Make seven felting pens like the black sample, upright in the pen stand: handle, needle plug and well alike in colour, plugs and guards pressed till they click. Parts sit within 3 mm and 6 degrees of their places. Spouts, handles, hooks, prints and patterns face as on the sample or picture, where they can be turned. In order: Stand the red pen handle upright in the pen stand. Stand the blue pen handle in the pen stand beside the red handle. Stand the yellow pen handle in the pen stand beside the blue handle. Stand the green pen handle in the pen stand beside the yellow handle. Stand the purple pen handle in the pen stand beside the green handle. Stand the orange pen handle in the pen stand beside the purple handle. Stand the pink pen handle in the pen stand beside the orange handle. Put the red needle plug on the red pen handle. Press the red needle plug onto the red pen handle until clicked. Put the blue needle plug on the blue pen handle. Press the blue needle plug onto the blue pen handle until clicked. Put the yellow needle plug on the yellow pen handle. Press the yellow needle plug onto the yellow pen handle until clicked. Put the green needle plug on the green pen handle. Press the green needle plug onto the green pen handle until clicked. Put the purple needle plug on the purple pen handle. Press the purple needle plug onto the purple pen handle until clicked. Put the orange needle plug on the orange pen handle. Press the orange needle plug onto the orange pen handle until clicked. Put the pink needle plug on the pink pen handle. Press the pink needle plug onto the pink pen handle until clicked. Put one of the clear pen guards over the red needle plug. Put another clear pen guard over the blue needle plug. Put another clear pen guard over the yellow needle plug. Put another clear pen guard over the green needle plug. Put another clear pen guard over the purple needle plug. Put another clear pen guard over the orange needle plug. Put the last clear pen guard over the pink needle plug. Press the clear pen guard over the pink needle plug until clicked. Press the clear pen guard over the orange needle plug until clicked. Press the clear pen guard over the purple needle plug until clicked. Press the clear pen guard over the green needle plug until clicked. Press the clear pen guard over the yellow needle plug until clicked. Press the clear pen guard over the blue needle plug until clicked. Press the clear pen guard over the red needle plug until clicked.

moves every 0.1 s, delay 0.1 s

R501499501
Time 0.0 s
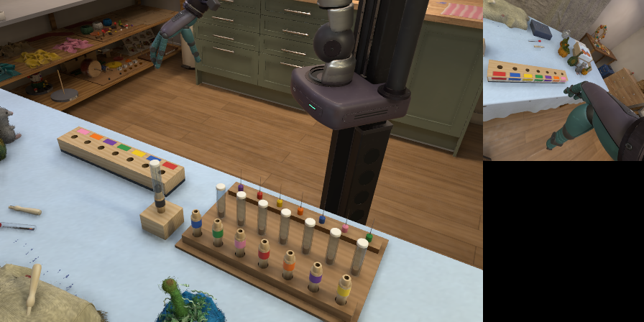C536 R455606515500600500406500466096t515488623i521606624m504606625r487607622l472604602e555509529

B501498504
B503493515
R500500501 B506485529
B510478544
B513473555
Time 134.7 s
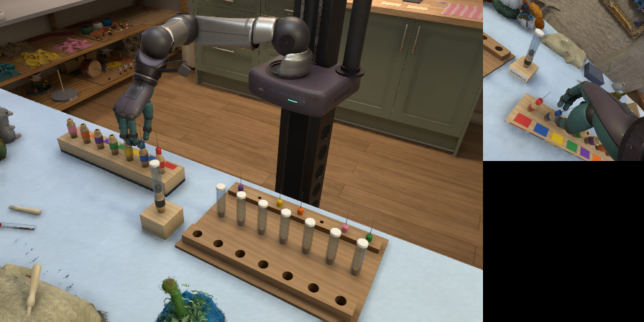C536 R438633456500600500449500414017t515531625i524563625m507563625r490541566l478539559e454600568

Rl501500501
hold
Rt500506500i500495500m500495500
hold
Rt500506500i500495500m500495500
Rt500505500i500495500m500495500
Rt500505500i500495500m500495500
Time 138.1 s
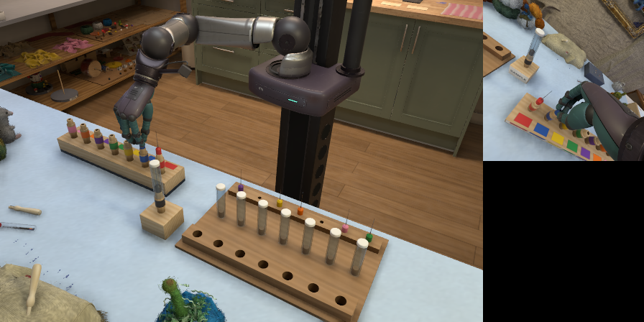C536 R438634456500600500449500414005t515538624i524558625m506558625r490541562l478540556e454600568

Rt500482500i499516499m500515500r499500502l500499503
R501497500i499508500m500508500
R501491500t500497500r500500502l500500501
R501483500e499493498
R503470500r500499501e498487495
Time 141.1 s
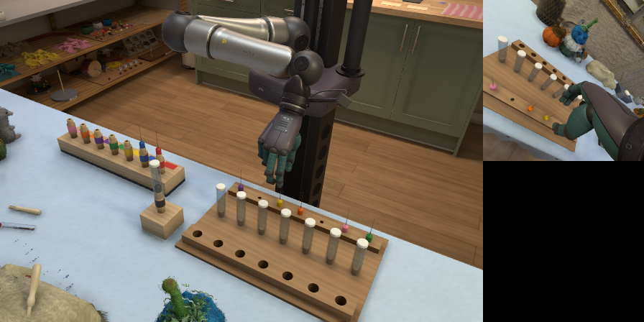C536 R524636425500600500449500414046t515516624i524577626m506577625r490540566l479539560e462580500

hold
hold
R500499502
hold
R499499503
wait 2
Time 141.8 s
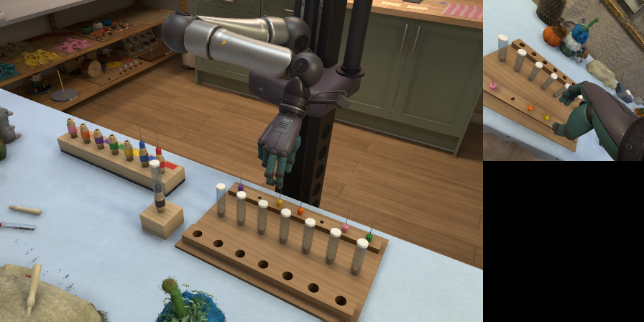C536 R523637425500600500449500414046t515516624i524577626m506577625r490540566l479539560e462581500

R499499502
hold
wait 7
R501508501t500505500i500495500m500496500
R501518501m500495500
R501530500t500505500i500494500e500516495
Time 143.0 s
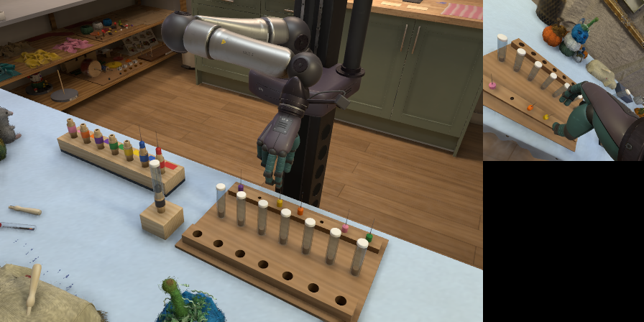C536 R523638425500600500449500414041t515518625i524574626m506575625r490540566l479539560e462581500

R501537500t500504500i500494500m500495500e500522494
R501538501t500504500i500494500m500495500e498523496
R501535501t500504500i500494500e499520496
R500527502t500505500i500494500m500495500e499515498
R500519501t500505500i500494500m500495500
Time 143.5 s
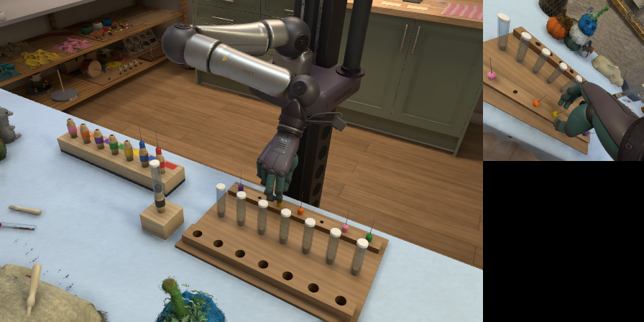C536 R523651425500600500449500414028t515524625i524566626m506568625r490540566l479539560e462588498

R500511501t500505500i500494500m500495500
Rt499505500i500494500m500495500
Rt499505500i500494500m500495500
Rt500505500i500493500m500495500
R500499502t500505500i500493499m500495500
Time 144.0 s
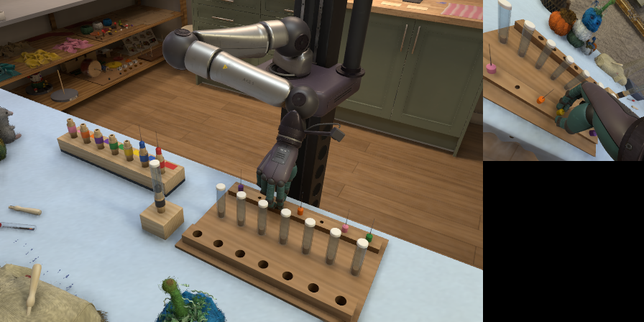C536 R524656425500600500449500414011t515532625i524556626m506559625r490540566l479539560e462591497

Rt500501500i500497499m500495500
R500497502m500495500
R500494501t501506498i499496499m500499499
R500489501t501512497i498493498m500498498r500500498l500500498
R499484502t501514496i498492498m500497498r500500497l501500497
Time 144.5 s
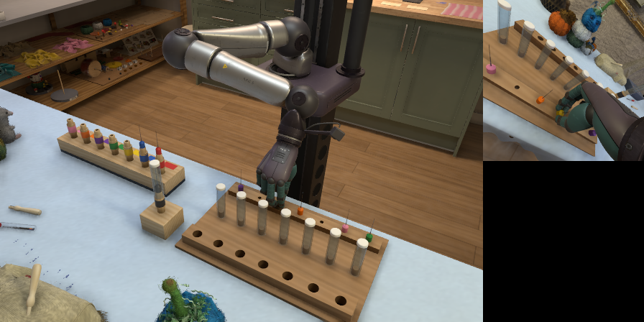C536 R524655425500600500449500414007t515533625i524554626m506556626r490540566l479539560e462590498

R495475504m499496498
R488467506m499495497r500500497l501501497e492486517
R475461511t502511497i498493497r500500497
R462460516m500495498l500500498
R452462520r500500497l500500498e480484557
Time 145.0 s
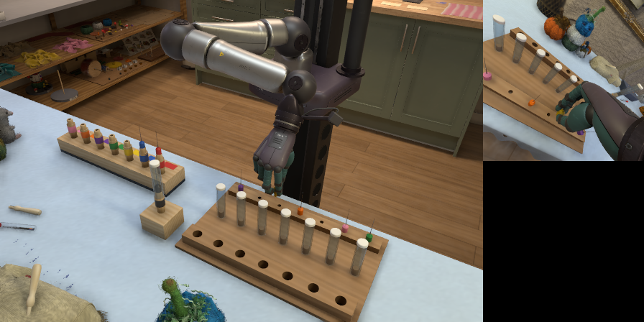C536 R519644427500600500449500414005t514535625i524553626m506556625r490540561l479540555e458583506

R447466523e481489563
R444469524t503511497r500501497l500501498e484494565
R442472525e488496566
R441475525499500501500e492498565
R440476525r500501498l500501498e495501564
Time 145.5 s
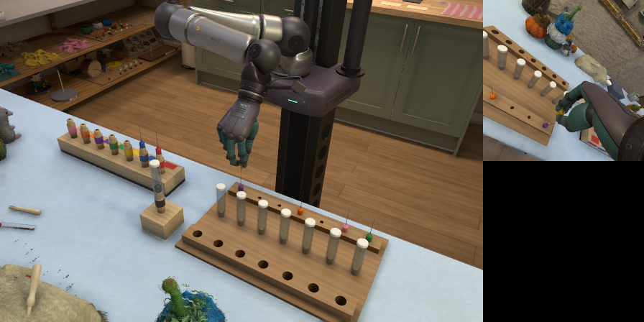C536 R499632435500600500449500414005t514535625i524553626m506556625r490541558l478540553e452580527

R440477525e499503559
R440478525499500501500e502504555
R440478525r500502499e504506551
R441478525499500501500e505508547
R441478525e506509542
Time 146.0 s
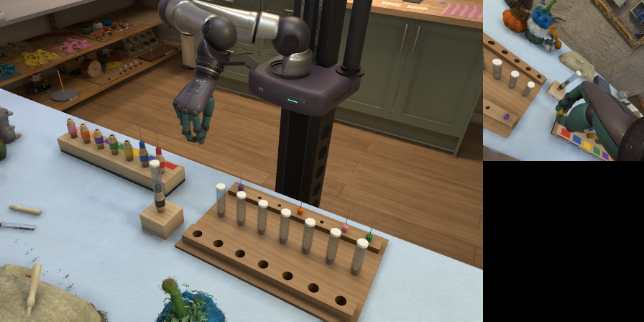C536 R471621445499600499449498414005t514535625i524553626m506556625r490543556l478541551e452582556

R440480525499500501500
R439481525
R439485525499500501500e507508528
R439491525e506512525
R441500525499500501500e505517521
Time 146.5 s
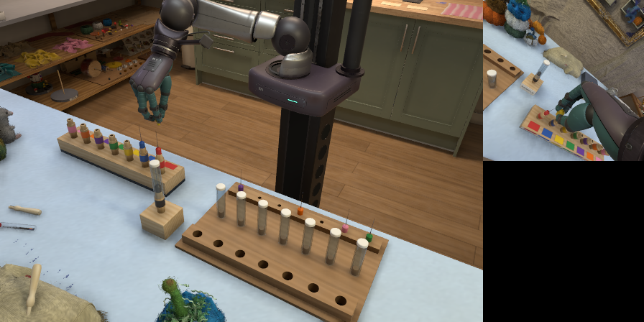C536 R446614455498600497449497414005t514535625i524553626m506556625r490543555l478541551e455585569

R448513522e504520517
R459524518t503513496i498492497m500494497e503525514
R473531512t503514496
R485532507t503516495i498491497m499493497
R494527503t503511497i498493498m499495498
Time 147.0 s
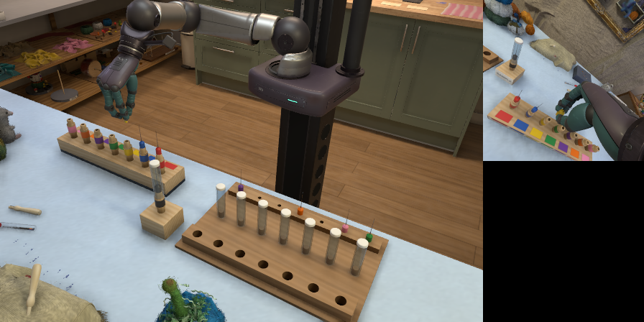C536 R427621463498600496449496414004t515535625i525553626m507556625r490543555l478541551e456594574

R499521501
R502514500m500494497
R502509500t502510497
hold
hold
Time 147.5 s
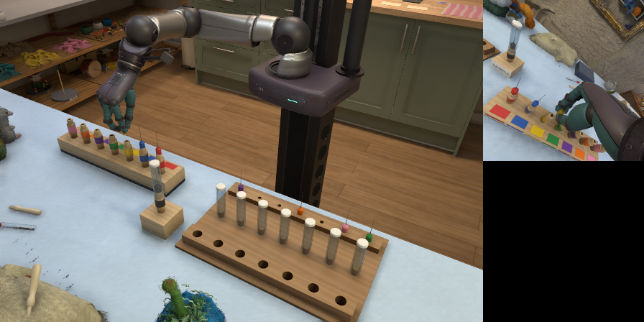C536 R426629463497600497449496414004t515535625i525552626m506556625r490543555l478541551e456597575

hold
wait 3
R502499499
hold
hold
hold
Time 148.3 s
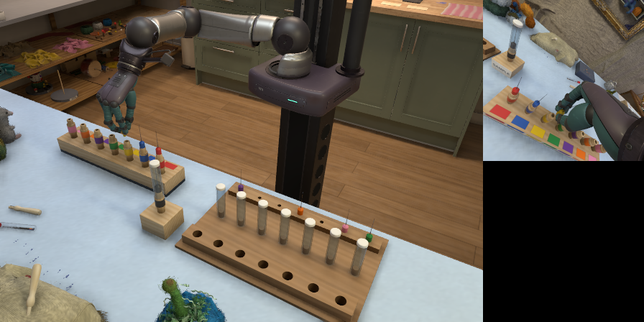C536 R426629463497600497449496414004t515535625i525552626m506556625r490543555l478541551e456596575

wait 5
R502502500499500499500e500506499
R503505500499500498500t501510497i498493497m500495498e500509500
R503507501
R502507501500500498500
R501506501
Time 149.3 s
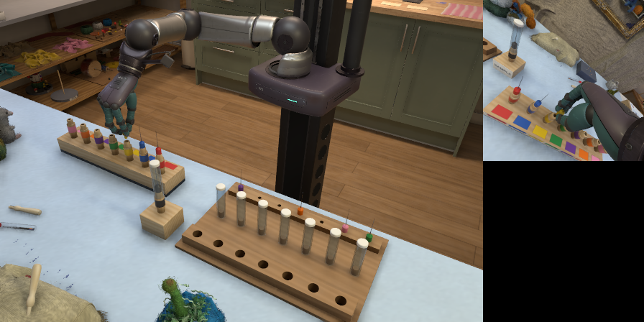C536 R427631463499600496449496414004t515535625i525552626m506556625r490543555l478541551e456598575

R501505500500500499500
R501506500
R501507500
R501508501
R501507501
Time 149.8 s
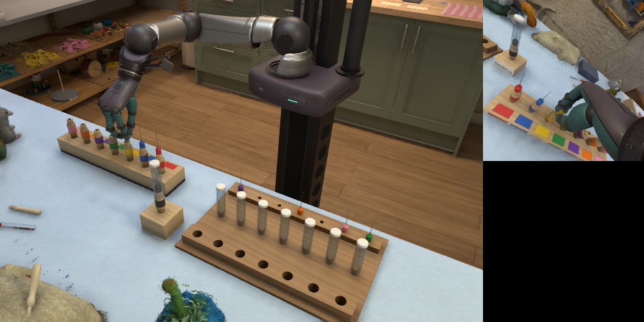C536 R427634463501600496449497414004t515535625i525552626m506556625r490543555l478541551e457600575

hold
R501502500
hold
hold
hold
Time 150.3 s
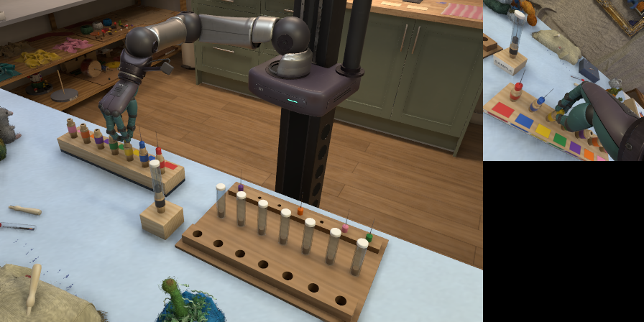C536 R427635463500600496449497414004t515535625i525552626m506556625r490543555l478541551e457601575

Rt501505499i499497499m500497499
R501498500t501500500i500500501m500499500
Rt500498500i500502500m500502500
Rt500496500i500505500m500504500
R501496500502500500500t500494499i499510499m500508499r500499502l500499501
R501494500504500501500i500513500r500496503l501498505
R501493500504500501500t500499500i499507500m500503500r500499505l500499504
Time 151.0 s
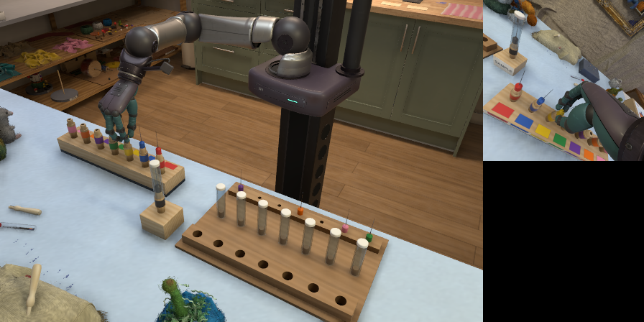C536 R427635463501600496449497414013t515531625i525557626m506560625r490543556l478541551e457600575

R501494501i499501500r500499504l500499503
Rt500502500r500500506l501499504
Rm500499500l501499504
Rr500500504l501500504
R501499500
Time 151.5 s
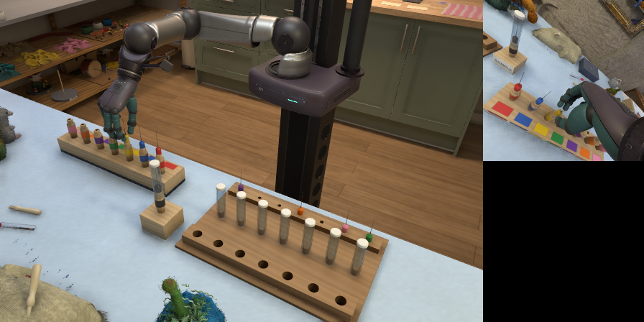C536 R426633463500600500449500414018t515530624i524563626m506563625r490540564l479539558e456597574

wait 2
Rt500504500i500495500m500495500
hold
Rt500504500i500494500m500495500
Rt500504500i500494500m500495500
Rt500504500i500494500m500495500
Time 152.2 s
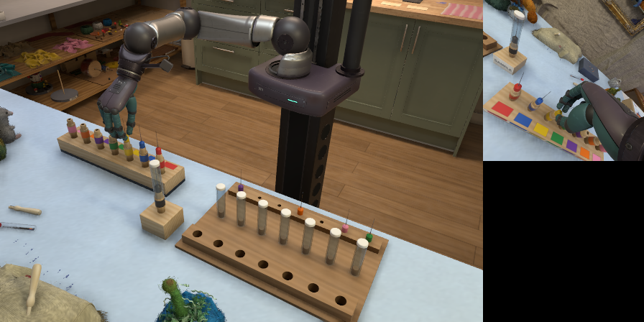C536 R426633463500600500449500414008t515535624i524557626m506558625r490541566l479539560e456597574

Rt500504500i500494500m500495500
Rt500501499i500498499m500499499
Rt501507498i499496498m500497498r500500499l500500499
Ri499496497r500500498l500500498
Rt501509498i499497498m500496499r500500497l500500497
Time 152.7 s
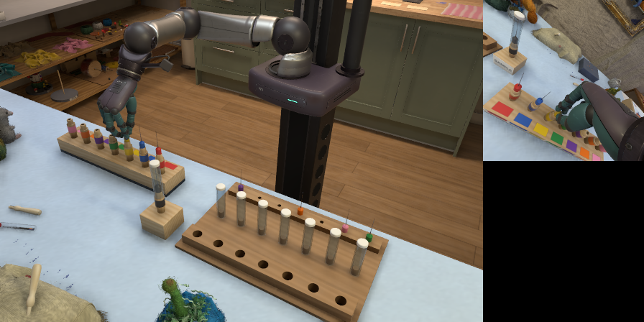C536 R426633463500600500449500414002t515536624i523550626m506554625r490541565l479539559e456597574

hold
Rm499495498r499500498l500501498
R501502500e500504500
R502504500e500506500
R502507500e500506500
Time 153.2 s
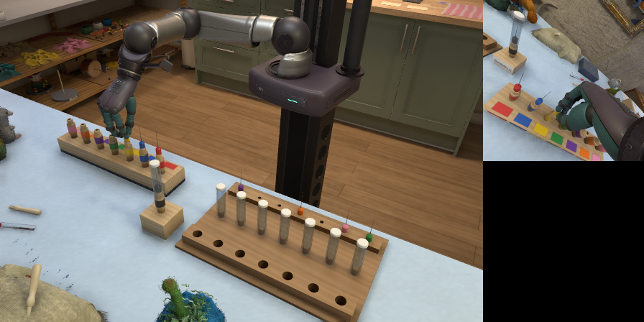C536 R426633463500600500449500414000t515537624i523551625m506554625r490541562l478540556e456598574

R502511501e500508499
R501514501
R501517501
R501518501
hold
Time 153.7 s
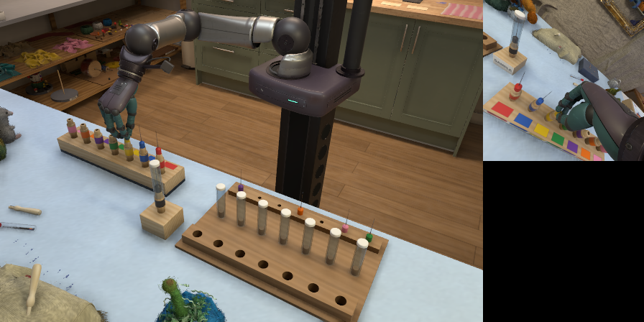C536 R427634463499600499449498414000t515537624i523551625m506553625r490541562l478540556e456599574

R500515501
R500510501
R500507501
R500505501
R500504501
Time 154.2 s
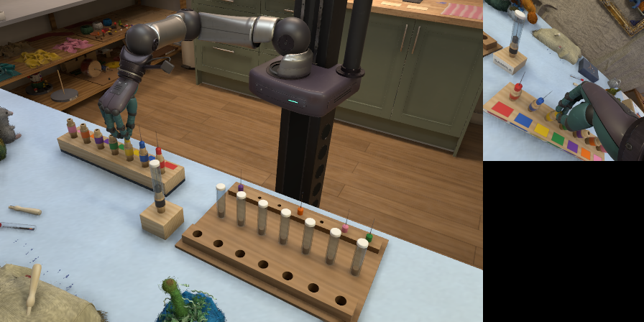C536 R427634463499600499449499414000t515537624i523551625m506553625r490541562l478540556e456598574

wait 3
R501504500t501506498m500497498
Rt500502500i500499500m500499500
R502503500t500499500i500501500m500501500
Rt500497500i500503500m500503500
R501503501t500495500i500505500m500505500
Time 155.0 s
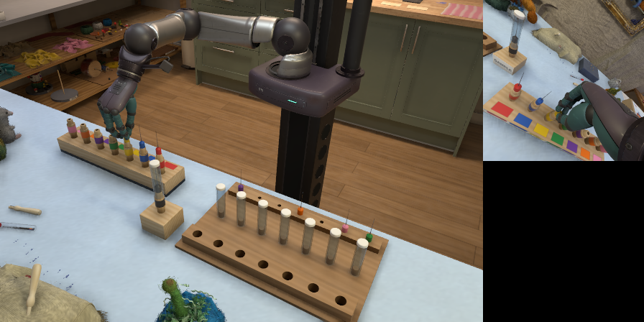C536 R426634463500600499449499414002t515536624i524552625m506554625r490541562l478540556e456598574

R501501501t500484500i502519500m500518500r500500502l500500501
R501494501t501476499i501524500m500527499l500500502
R503484500t501485500i499524500m500520500e499494498
R509469497t500494500i499510500m500507500r500500502
R517459493t500501500i499502500l501500501e497479490
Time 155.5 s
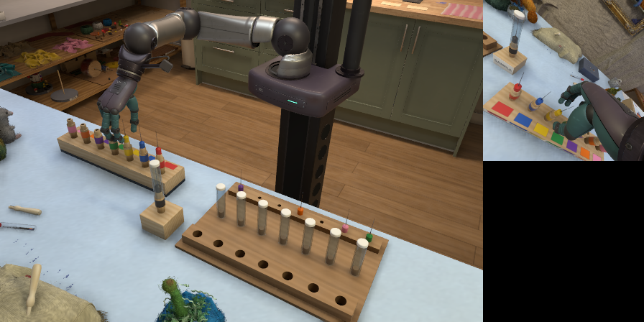C536 R427632463500600500449500414046t515516624i524575625m506579624r490541564l478540558e456597573

R531456487m501497500r500500502e496475486
R544460481
R555470476l500499501
R561480473e495476474
R564490471e494481469
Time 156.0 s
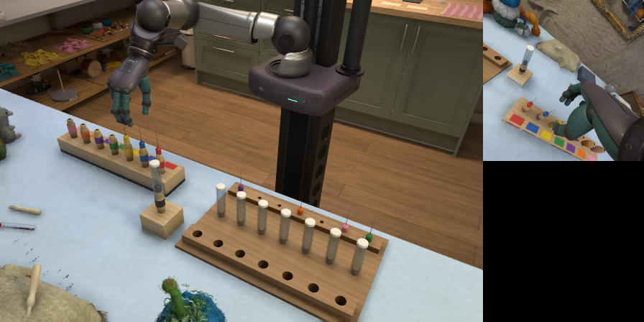C536 R442616456500600500449500414046t515517624i523577625m507577625r490540566l478539559e454585566

R565496471e494484466
R565502471e495483461
R566505471e496483457
R566507471e497485453
R566507471e499485448
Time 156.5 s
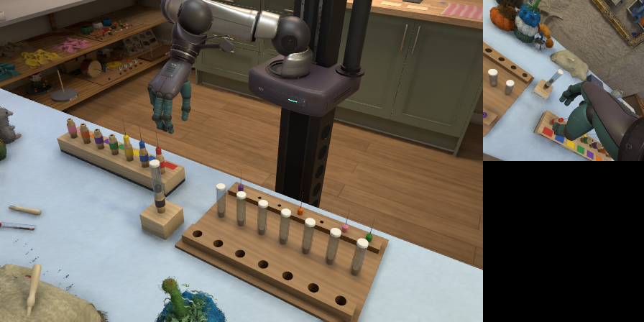C536 R468615444499600500449500414046t515517624i523577625m507577625r490540566l478539559e452578550

R565508471e502485444
R565507471e506485440
R565508472e510487437
R566507472e514488435
R566508472e518490434
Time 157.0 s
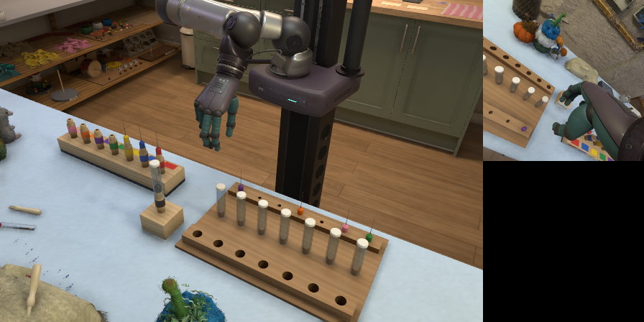C536 R495619432500600500449500414046t515517624i523577625m507577625r490540566l478539559e455572525

R565507471e523491433
R565507471e527493434
R565507471e531495435
R565507472e536496437
R564507472e540499439
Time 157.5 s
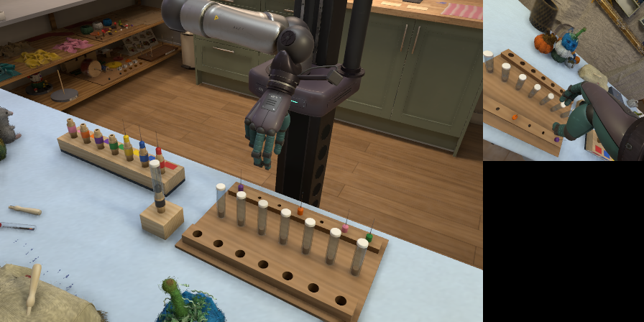C536 R522622419500600500449500414046t515517624i523577625m507577625r490540566l478539559e466569498

R564507472e544501442
R564508472e547504445
R565509472e550505449
R564510473e552507453
R562511474e554509457
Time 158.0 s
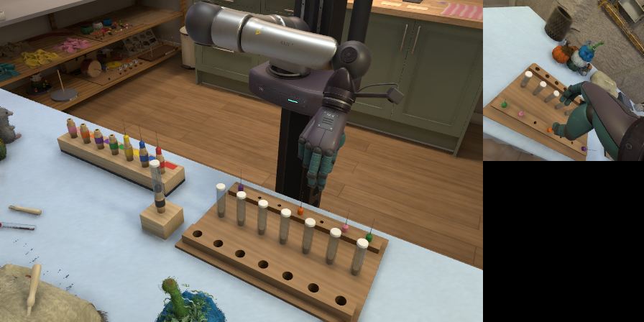C536 R548626407500600500449500414046t515517624i523577625m507577625r490540566l478539559e486570475

R559513475e552511463
R548516480e544512471
R535518486e533513479
R520517492
R509516497
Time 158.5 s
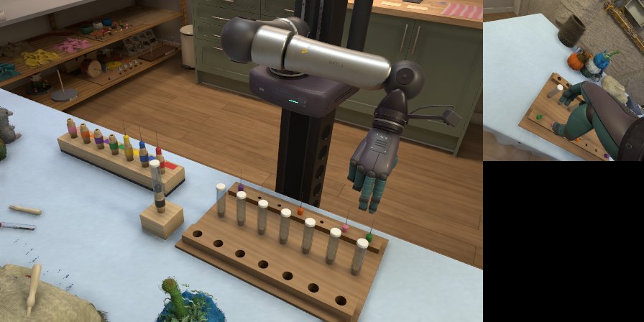C536 R569632398499600500449500414046t515516624i523577625m507577625r490540566l478539559e503574464

R503512500
R501508501
hold
hold
hold
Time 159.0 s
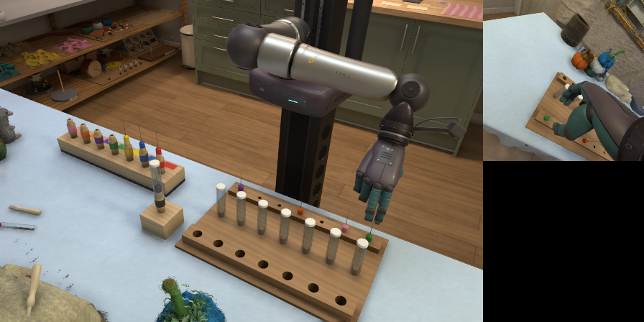C536 R571637397500600500449500414046t515516624i523577625m507577625r490540566l478539559e504576463

hold
hold
R499499502
R498499503
hold
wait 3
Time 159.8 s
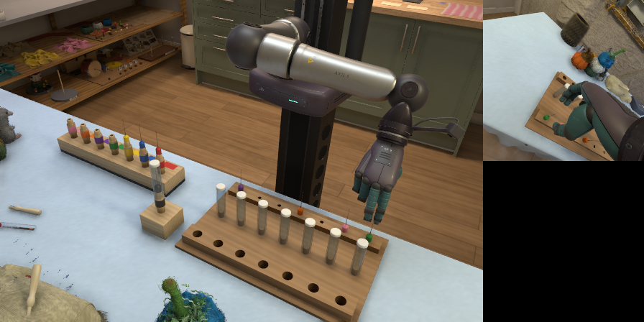C536 R570637397500600500449500414046t515516624i523577625m507577625r490540566l478539559e503576463

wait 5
R500508501t500504500i500496500m500496500
R499518501
R499531501t500504500i500496500m500496500e500518496
R499537501t500504500i500496500m500496500e501521495
R500538501i500496500m500496500e501523495
R500534501t500503500m500496500
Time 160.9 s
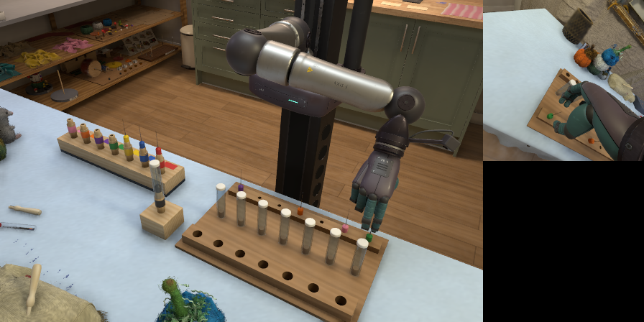C536 R570647397500600500449500414035t515522624i523572625m507571625r490540566l478539559e503582462

R500527501t500503500i500496500m500496500
R500518501t500503500m500496500
R500511502t500504500i500497500m500496500
Rt500504500i500497500m500496500
Rt500504500i500497500m500496500
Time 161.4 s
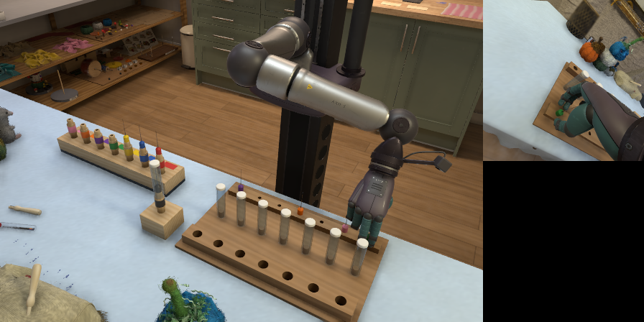C536 R570656397500600500449500414026t515526624i523567625m507565625r490540566l478539559e504586461

R500499501t499504500i500497500m500496500
Rt499504500i500496500m500496500
Rt500504500m500496500
R500496501t500504500i500496500m500496500
R500493501t500504500i500496500m500496500
